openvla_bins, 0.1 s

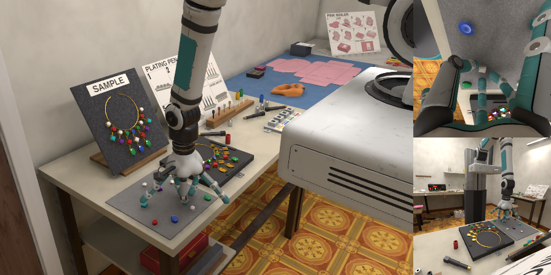R -59 164 968, 0 88 47, 2 -47 88, 29, tips 0 -23 147, 112 -36 130, 13 18 147, -13 18 147, -112 -36 129. Base. Camera 1371, 0 -88 -47

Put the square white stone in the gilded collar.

128 130 129 128 128 128 31 128 128 128 128 128 128 128 127 128 128 128 128 128 128 128 128 128 128
